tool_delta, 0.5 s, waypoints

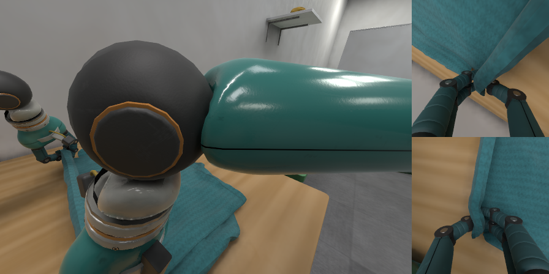R -112 244 84, -35 94 1, 50 18 85, 0, tips 0 -9 145, 12 6 147, -12 5 147. L -436 240 387, -24 87 44, -32 36 -88, 0, tips 0 8 144, 12 -6 148, -12 -6 147. Base. Head 0 25. Camera 277, 0 42 91, 100 0 0

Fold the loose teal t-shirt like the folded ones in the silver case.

R500500500500500500544t500479500i500524500m500525499 L500500500500500500543t500523502i500476499m500477500 B500500500
